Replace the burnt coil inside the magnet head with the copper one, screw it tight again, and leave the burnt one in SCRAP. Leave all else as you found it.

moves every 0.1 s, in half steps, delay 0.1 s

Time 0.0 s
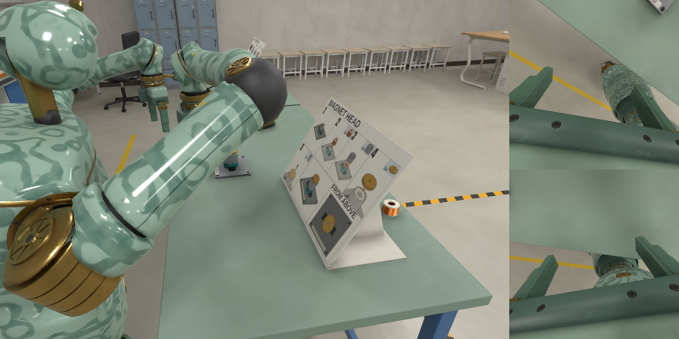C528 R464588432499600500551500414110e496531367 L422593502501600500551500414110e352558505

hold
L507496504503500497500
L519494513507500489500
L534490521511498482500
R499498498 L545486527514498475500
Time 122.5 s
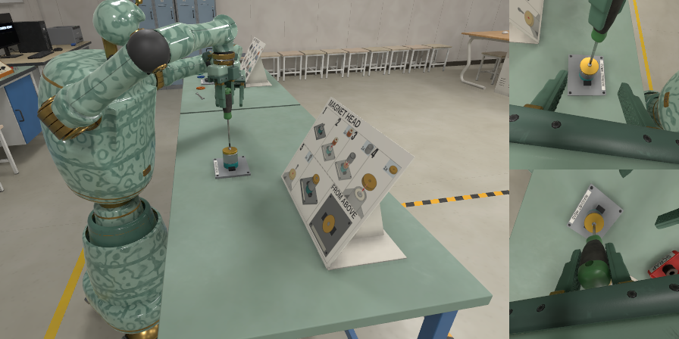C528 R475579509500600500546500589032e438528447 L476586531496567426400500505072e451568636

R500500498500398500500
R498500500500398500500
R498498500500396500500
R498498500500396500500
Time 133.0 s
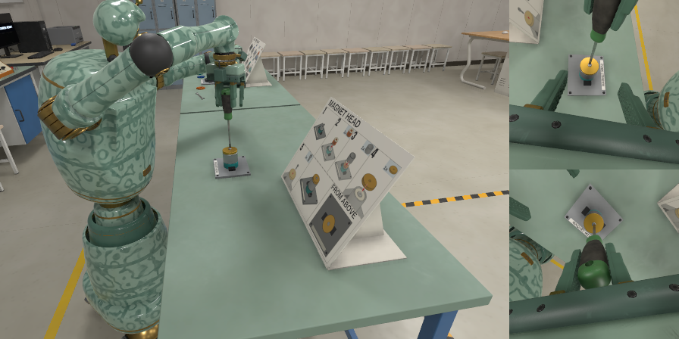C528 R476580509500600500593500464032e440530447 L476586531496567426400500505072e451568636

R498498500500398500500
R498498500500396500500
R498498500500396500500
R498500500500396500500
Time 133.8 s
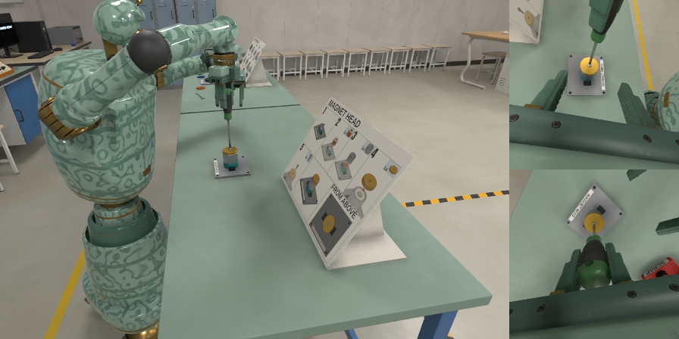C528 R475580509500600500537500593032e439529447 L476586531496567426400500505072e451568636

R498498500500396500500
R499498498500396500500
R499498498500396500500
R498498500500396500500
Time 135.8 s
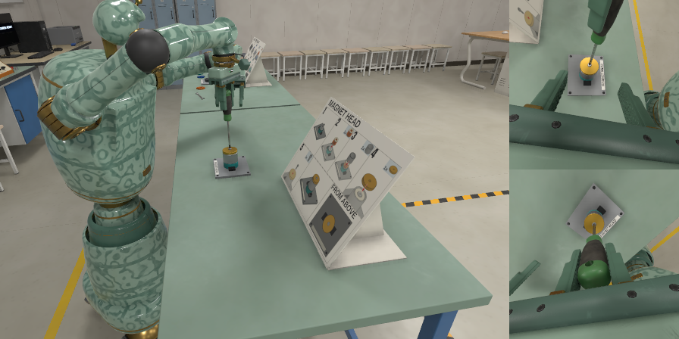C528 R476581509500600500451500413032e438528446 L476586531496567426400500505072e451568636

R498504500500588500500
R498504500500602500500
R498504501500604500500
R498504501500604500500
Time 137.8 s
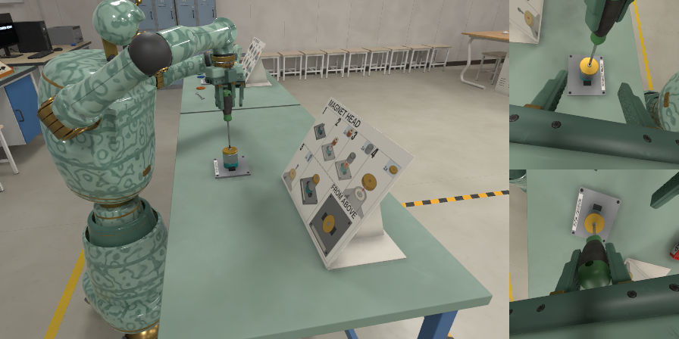C528 R475581509500600500585500553032e439530447 L476586531496567426400500505072e451568636

R500504498502604499500
R500504500500606498500
R502502500500598500500
R500498500500562500500
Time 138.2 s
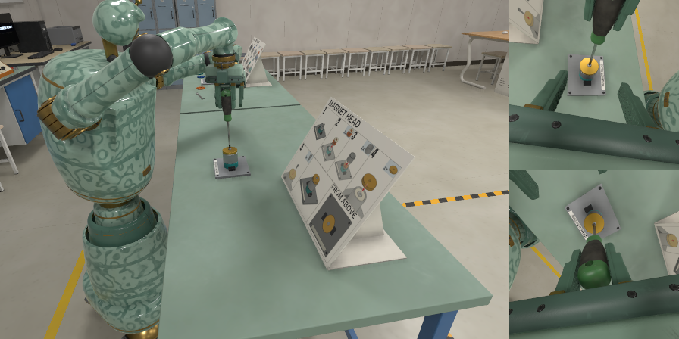C528 R475581509500600500597500477032e440531446 L476586531496567426400500505072e451568636

R500492500500516500500
R500490500500462500500
R498494501500418500500
R498498501500400500500
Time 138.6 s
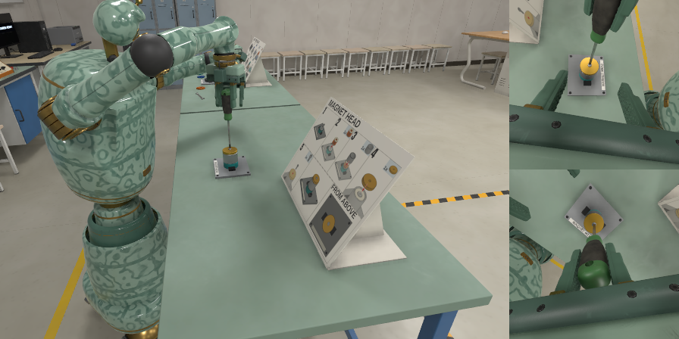C528 R476580509500600500593500465032e440530447 L476586531496567426400500505072e451568636

R498498500500398500500
R498498500500398500500
R498498500500398500500
R498498500500396500500
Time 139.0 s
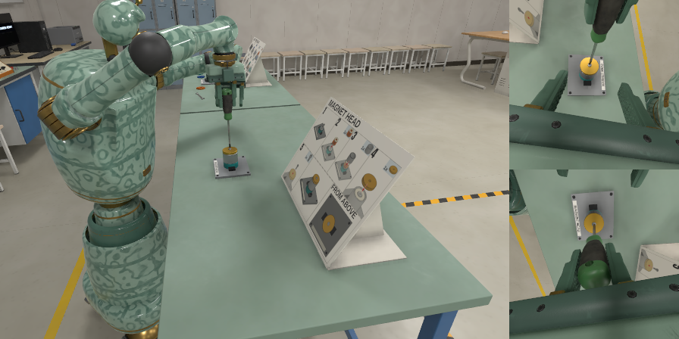C528 R476580509500600500592500539032e439529447 L476586531496567426400500505072e451568636

R498498500500396500500
R497498497500398500500
R497498497500398500500
R498500500500396500500
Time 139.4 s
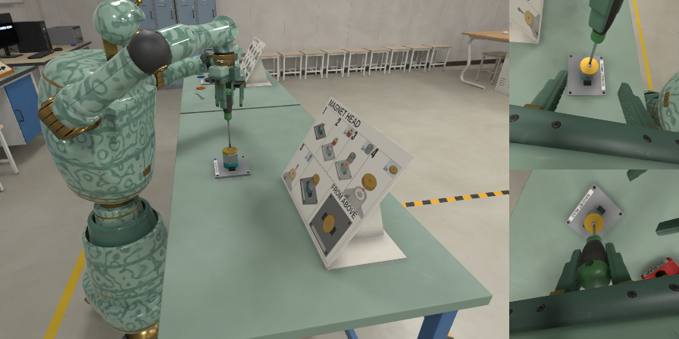C528 R475580509500600500538500593032e439529447 L476586531496567426400500505072e451568636

R500500500500396500500
R500498500500398500500
R498498500500396500500
R498498500500398500500
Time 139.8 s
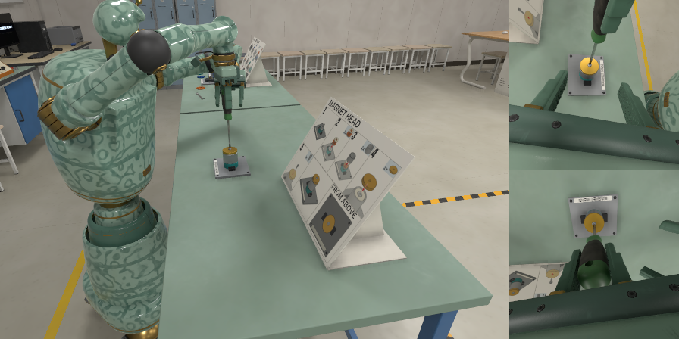C528 R475580509500600500461500592032e439528447 L476586531496567426400500505072e451568636

R499498498500398500500
R499498498500396500500
R498498500500398500500
R498498500500396500500
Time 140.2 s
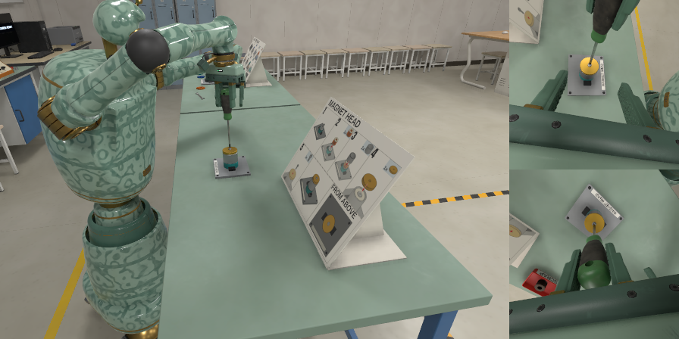C528 R475580509500600500407500538032e438528446 L476586531496567426400500505072e451568636

R500500500500396500500
R502500500500396502500
R500498502498398501500
R500498500500398500500
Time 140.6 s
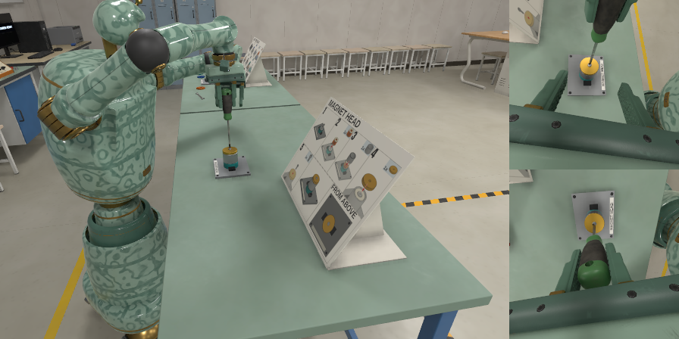C528 R476580509500600500408500460032e438528446 L476586531496567426400500505072e451568636

R500500500500404500500
R498506500500440500500
R498510500
hold
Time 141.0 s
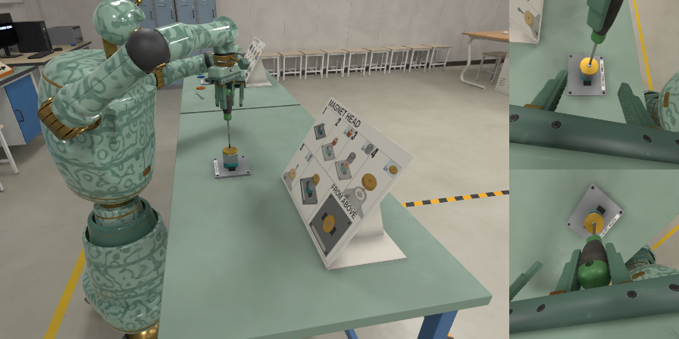C528 R476581509500600500450500413032e438528447 L476586531496567426400500505072e451568636

R498504500500500500500
hold
hold
R498504500500544500500
R498504500500588500500
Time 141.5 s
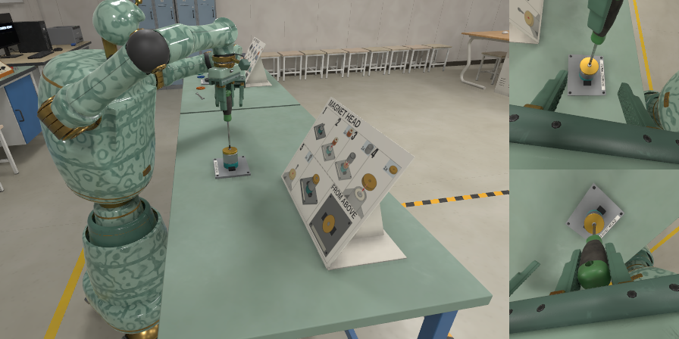C528 R476581509500600500452500412032e438528446 L476586531496567426400500505072e451568636

R498504500500602500500
R498504501500604500500
R498504501500606500500
R498504501500606500500
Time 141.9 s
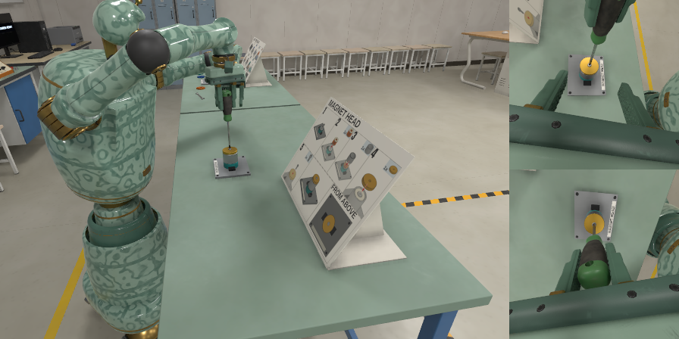C528 R475581509500600500406500465032e438528446 L476586531496567426400500505072e451568636

R499504498502606500500
R498504500502604500500
R500504502500606500500
R498504501500606500500
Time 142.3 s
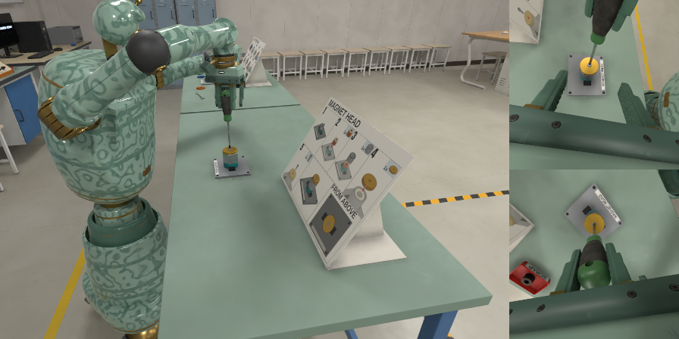C528 R475581508500600500409500541032e439529446 L476586531496567426400500505072e451568636

R500504502500606500500
R500504502500606500500
R498504501500606498500
R498504501500606498500
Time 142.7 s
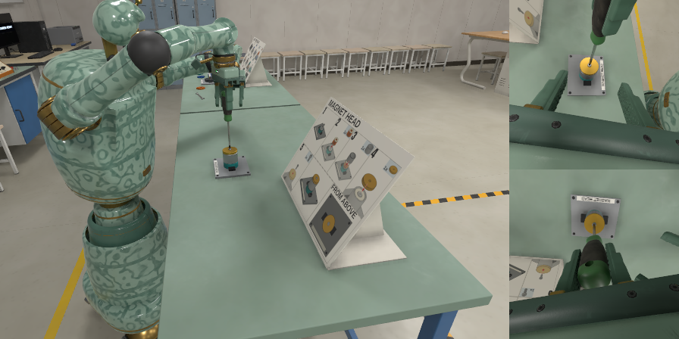C528 R475581509500600500465500594032e439529447 L476586531496567426400500505072e451568636

R500504500502606500500
R500504500502606500500
R501504502500604500500
R501504502500604500500
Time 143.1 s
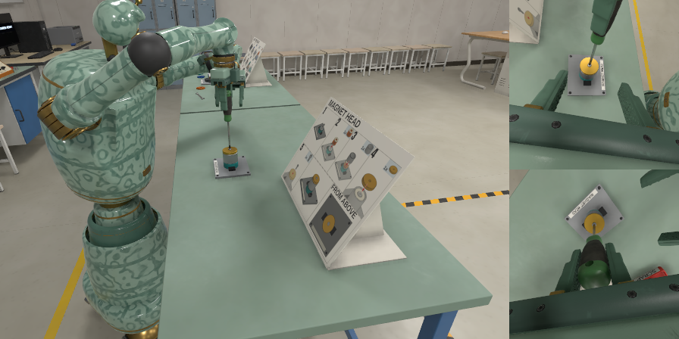C528 R475581509500600500542500591032e439530446 L476586531496567426400500505072e451568636

R498504501500604498500
R500504502500606498500
R502504499502606500500
R502504499502604500500
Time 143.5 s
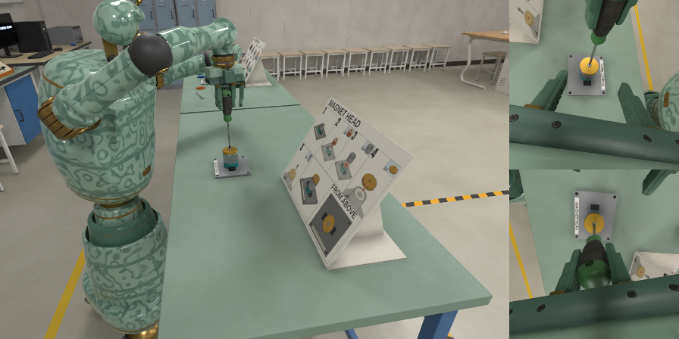C528 R475581509500600500594500535032e440530446 L476586531496567426400500505072e451568636

R502504500500604500500
R502504500500600500500
R498498500500562498500
R498490500500516498500
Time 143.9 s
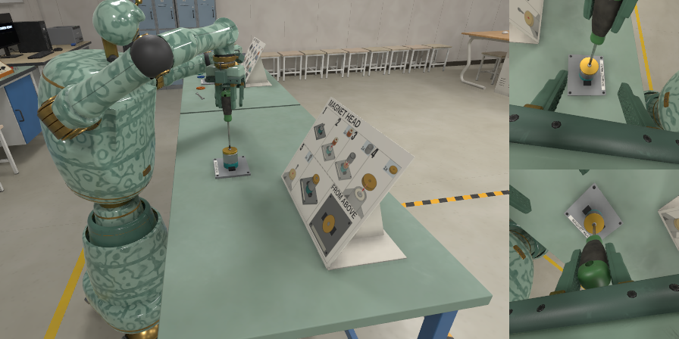C528 R476581509499600500592500460032e440531446 L476586531496567426400500505072e451568636

R500488500500462500500
R498494500500418500500
R498498500500400500500
R498498500500396500500
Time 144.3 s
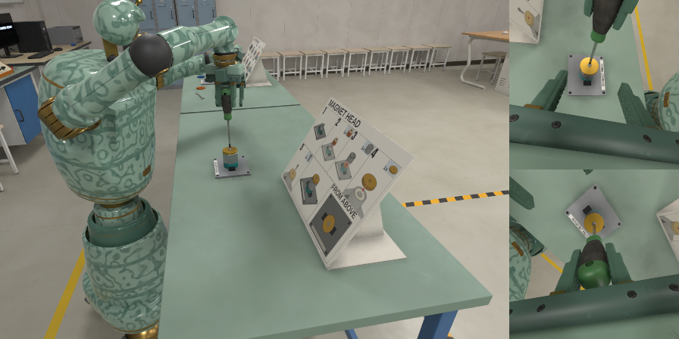C528 R476580509500600500598500482032e440530446 L476586531496567426400500505072e451568636

R497498503498398500500
R497498503498398500500
R498498500500398500500
R499500498500396500500
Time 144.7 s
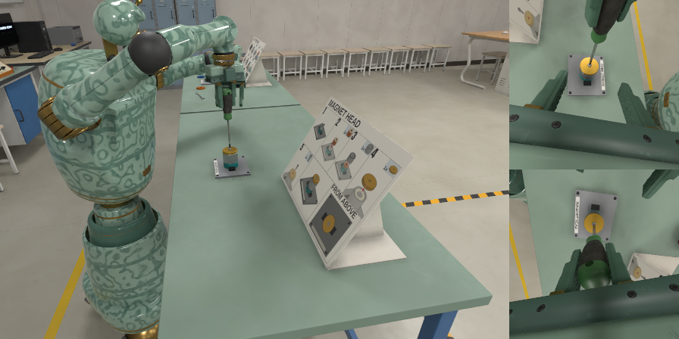C528 R475580509500600500583500556032e439529447 L476586531496567426400500505072e451568636

R499500498500396500500
R496498499500396500500
R498498500500398500500
R499498498500398500500
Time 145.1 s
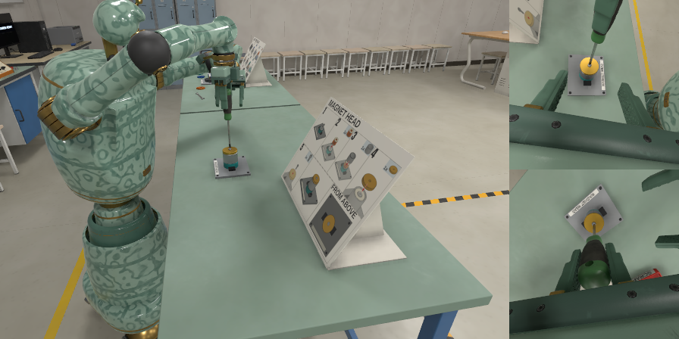C528 R475580509500600500518500598032e439529446 L476586531496567426400500505072e451568636

R499498498500396500500
R500498498500396500500
R500498500500396500500
R500498500500396500500
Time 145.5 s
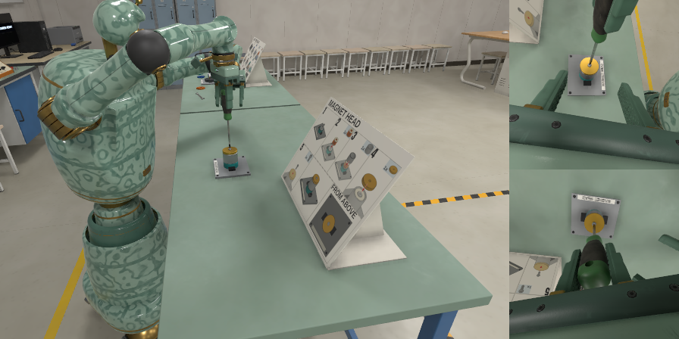C528 R475580509500600500444500583032e438528446 L476586531496567426400500505072e451568636

R498498501498398500500
R498500501498398500500
R499500498500396500500
R500498500500398502500
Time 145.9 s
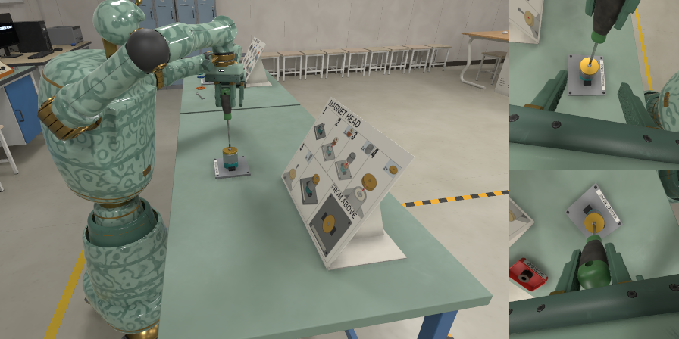C528 R475580509500600500402500518032e438528447 L476586531496567426400500505072e451568636

R500498500500396502500
R498498500500396500500
R500498500500398500500
R500500498500404500500
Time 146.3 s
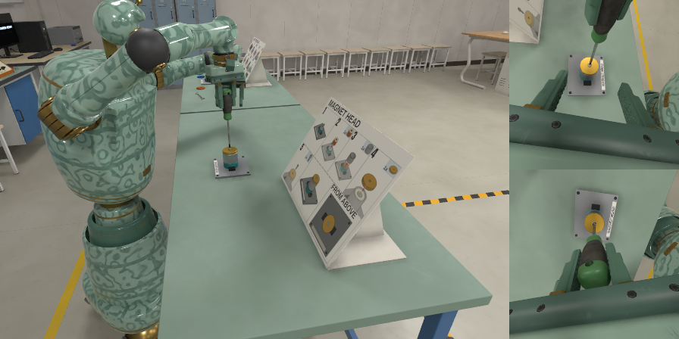C528 R475580509500600500417500443032e438528446 L476586531496567426400500505072e451568636

R498508500500440500500
R498512500
R498508500
hold
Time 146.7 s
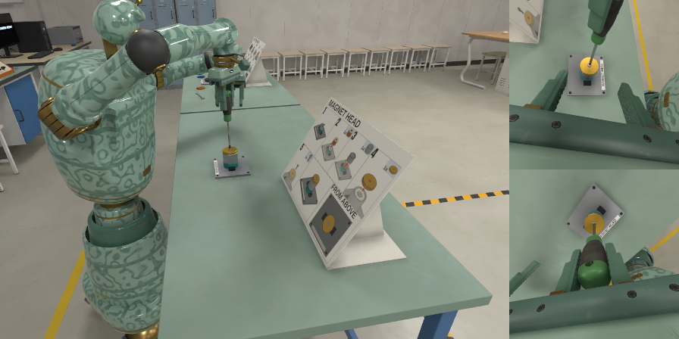C528 R476581509500600501451501413032e438528446 L476586531496567426400500505072e451568636

hold
R502504500500546502500
R500506500500592502500
R498506500500610500500
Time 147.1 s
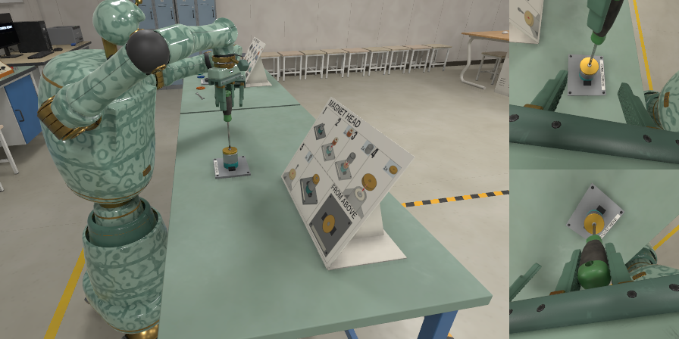C528 R476581509500600501440500420032e439528446 L476586531496567426400500505072e451568636

R496506499500612498500
R498506500500612500500
R498506501500612500500
R498506501500612500500
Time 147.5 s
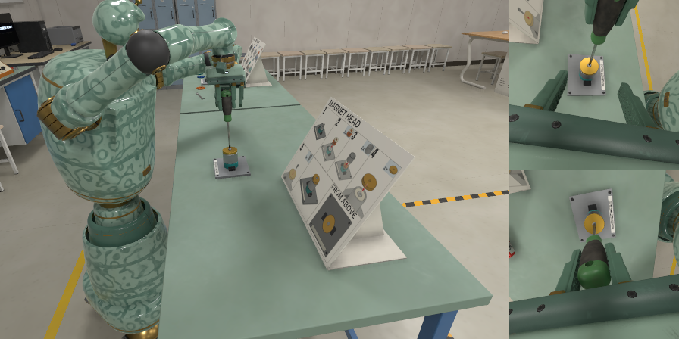C528 R475581508500600500401500490032e439529446 L476586531496567426400500505072e451568636

R498506501500612500500
R500506502500612500500
R500506502500612500500
R500506500502612500500
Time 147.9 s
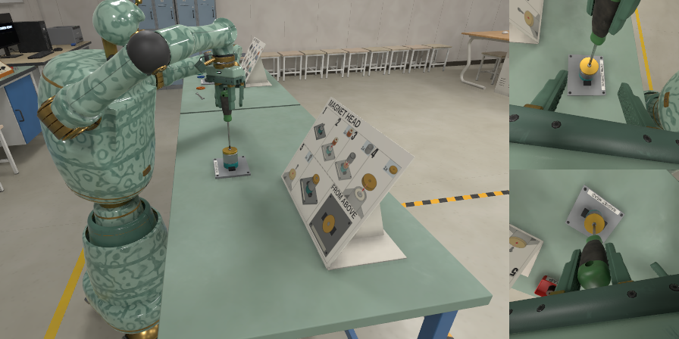C528 R475581509500600500426500567032e439529446 L476586531496567426400500505072e451568636

R500506500502612500500
R500506502500612500500
R500506502500612500500
R498506501500612498500
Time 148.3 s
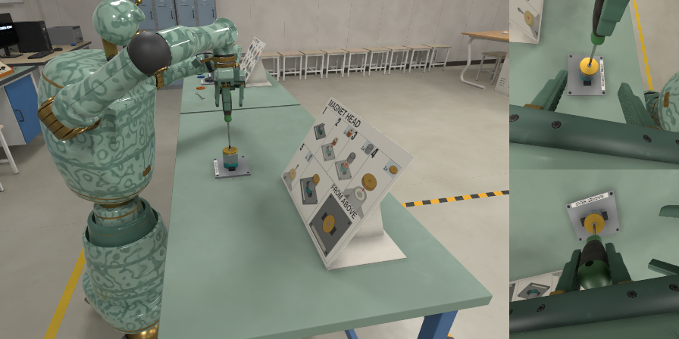C528 R475581509500600500500500600032e439529446 L476586531496567426400500505072e451568636

R498506501500612498500
R502506500502612500500
R502506500502614500500
R501506502500614500500e507514498
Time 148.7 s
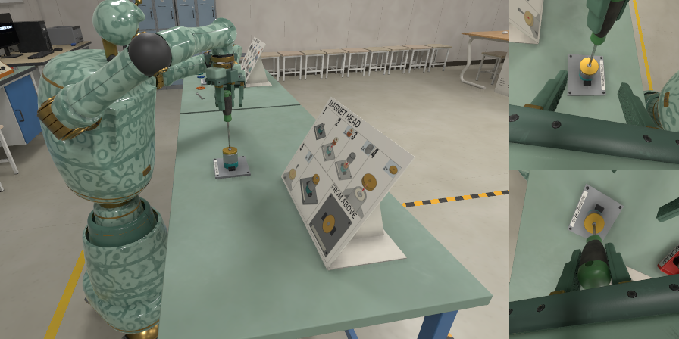C528 R475581509500600500573500568032e439530446 L476586531496567426400500505072e451568636

R501506502500610500500
R502506499502584500500
R502506499502556500500
R502506500500546500500
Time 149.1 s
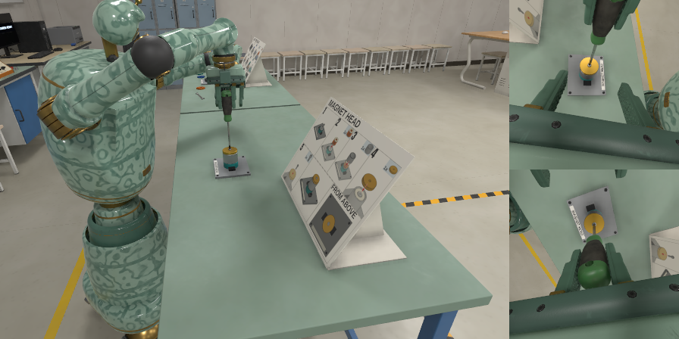C528 R475581509500600500600500502032e440532446 L476586531496567426400500505072e451568636

R498506500500544498500
R498506500500542498500
R500506498502542500500
R500506498502544500500
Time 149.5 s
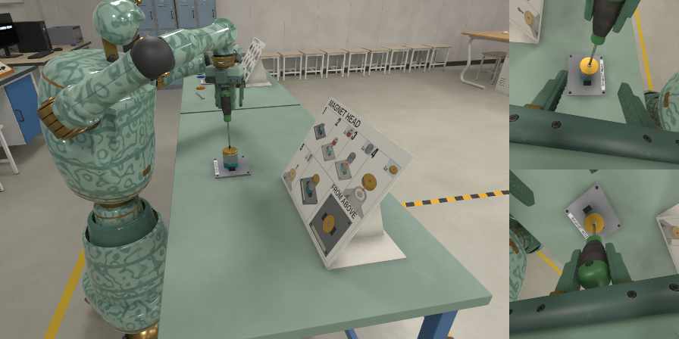C528 R475581509500600500597499474032e441532446 L476586531496567426400500505072e451568636

R500506500500544500500
R500506500500544500500
R500498500500486500500
hold
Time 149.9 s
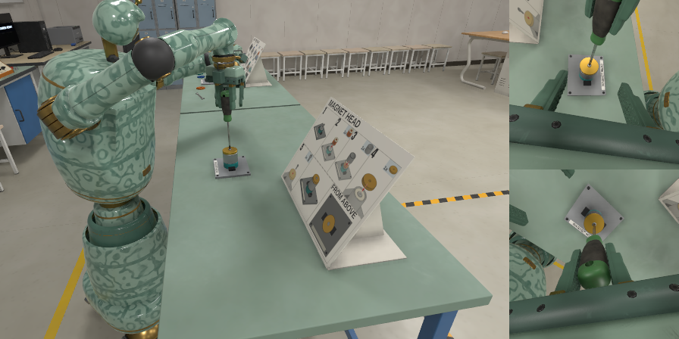C528 R475581509500600500586500449032e441532446 L476586531496567426400500505072e451568636

hold
hold
hold
R500482502
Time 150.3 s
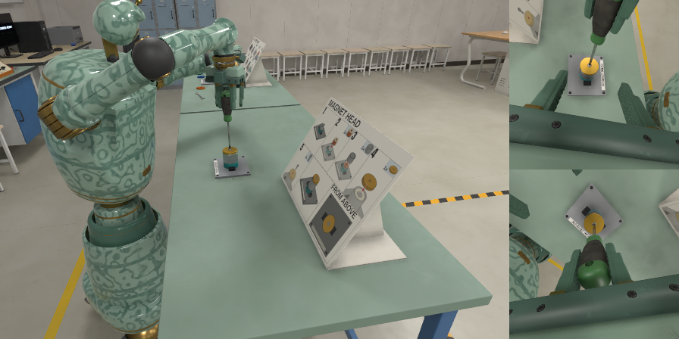C528 R475581509500600500592500461032e441532446 L476586531496567426400500505072e451568636

R498468501502498499500
R499470504513490497500
R504482509523482497500
R503494513532474495500
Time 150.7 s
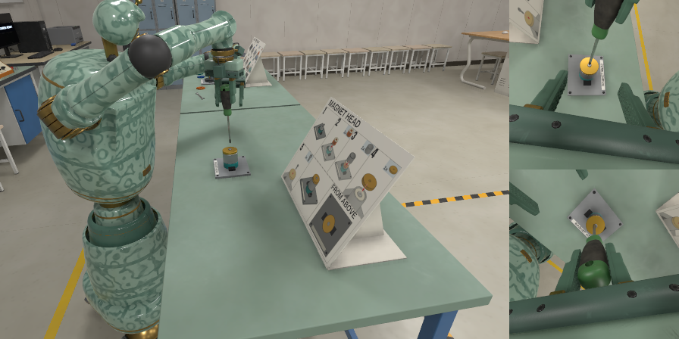C528 R476576510501600507594501466032e440531445 L476586531496567426400500505072e451568636

R504500517536470494500
R502500519538470495500
R500500518538470495500 L498496500498498500492
R499502514536472494500 L500476500494494501500
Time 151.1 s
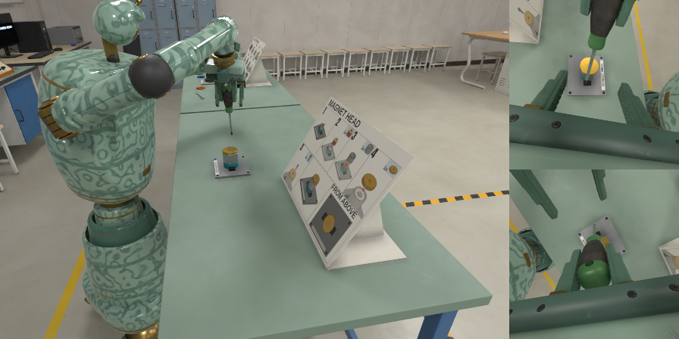C528 R477576514501594534599504488032e441540435 L476586531497567426400500505072e451568636

R502500511532476495500 L500454502488488499486
R500498510523482497500 L500446502485486501500
R498498508515488497500 L500452502487488501500
R499498506 L500472502492494500500
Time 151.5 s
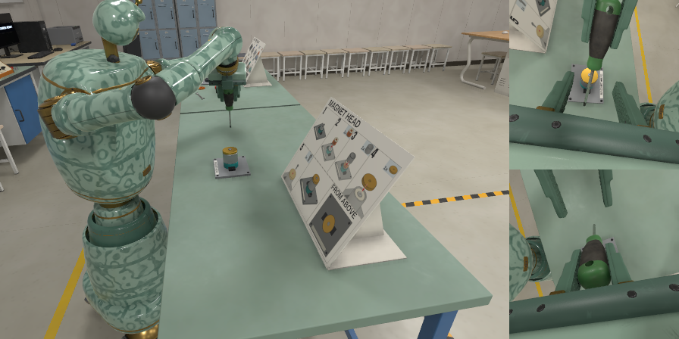C528 R477576516496585552600502505032e442550429 L476577531503561420400500496056e448566638

hold
R499500498502500500500
hold
hold
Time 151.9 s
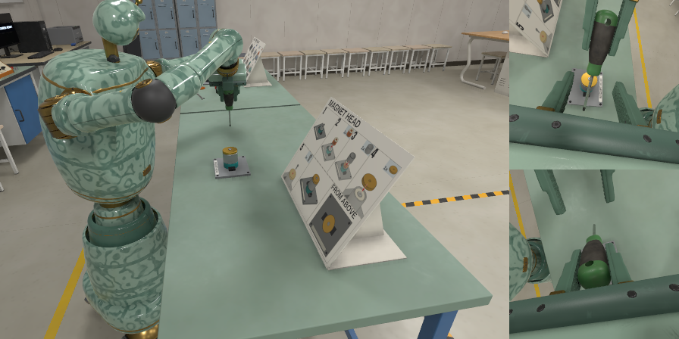C528 R477576516496584554600501506032e442551428 L476574531504559419400500495056e447566639

L500512484
L500524467
L500530457
L501530455
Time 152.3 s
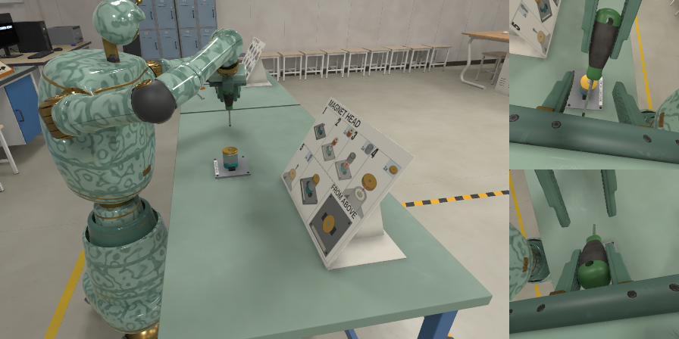C528 R477576516495584554600501506032e442552428 L477578526504559419400500495056e450567637

L501528461
L501522469
L500512482
L498506491
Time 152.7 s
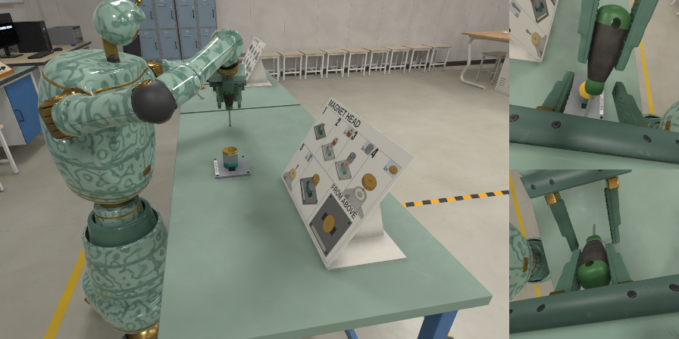C528 R477576516496584554600501506032e442552428 L477584519504559419400500495056e455569631

hold
hold
hold
L500498500500498500460
L498498500500500500460
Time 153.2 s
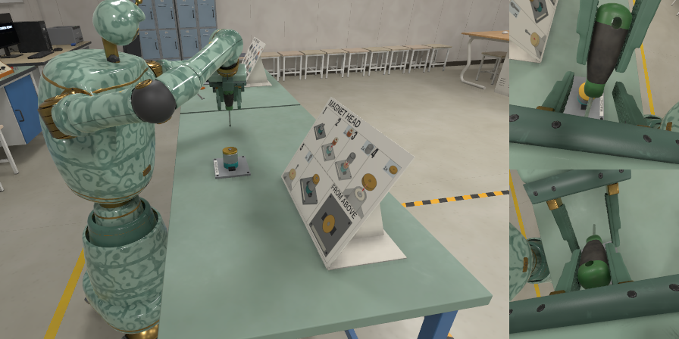C528 R477576516495584554600501506032e442552428 L477584518504559419400500495056e456569630

L498498500500500500460
hold
hold
hold
L498500500500500498469
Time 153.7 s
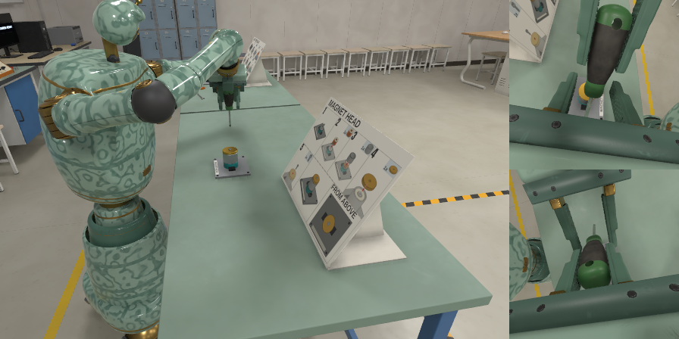C528 R477576516495584554600501506032e442552428 L477584518504559419400500494031e456569630

hold
hold
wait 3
R498498501500500500524
hold
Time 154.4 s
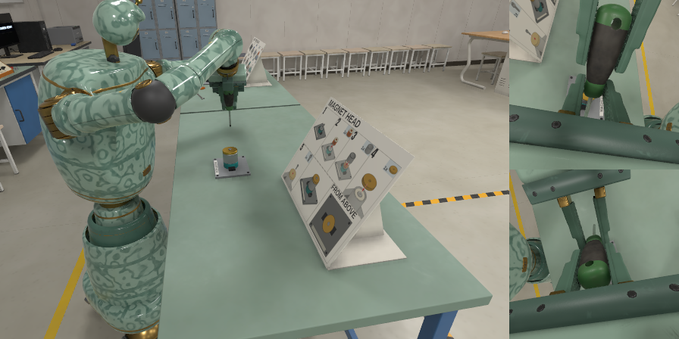C528 R477576516496584554600501506032e442552428 L477584518505559419400500494026e456569630

L500498500500500500500
hold
R499490494
R500474484
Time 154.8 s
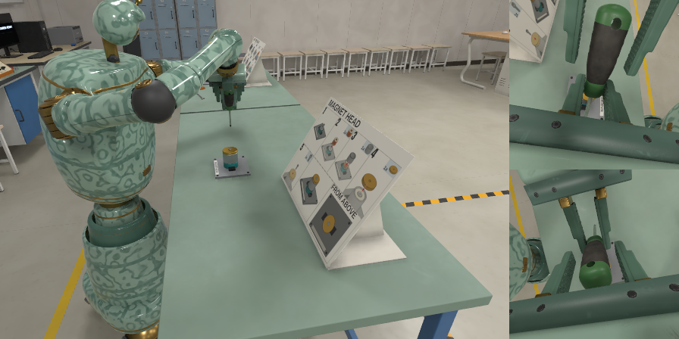C528 R477576516496584554600501506056e442551428 L477584518505559419400500494026e456569630

R501454471
R501440461
R502432457500500500506
R502430457
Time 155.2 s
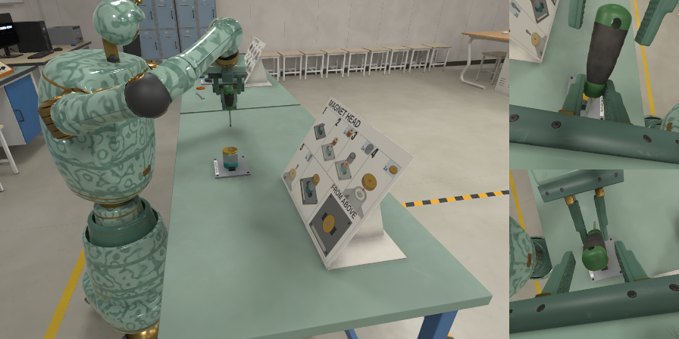C528 R477567511496584554600501506056e440547426 L477584518505559419400500494026e456569630

R501440463500500502509 L502504511503496505500
R501454471 L508510527507486514500
R500472484 L516518545514474526500
R499488494 L523528565522464538500
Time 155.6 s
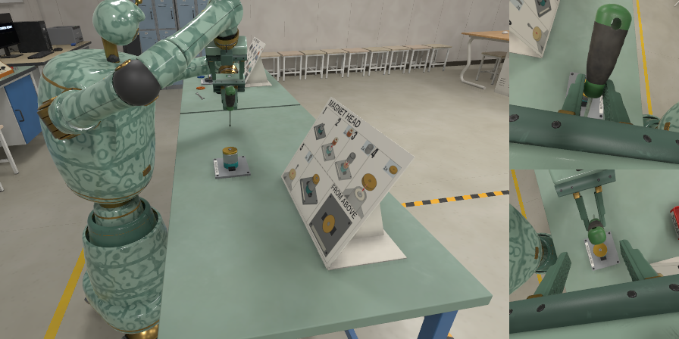C528 R478554502495584554600502506070e436540424 L478585520506561421401495489026e455569632

L528534581526454545500e473476528
L530538590527448548500e473476524
L531538592527446548500e476482521
L533538592528444544500
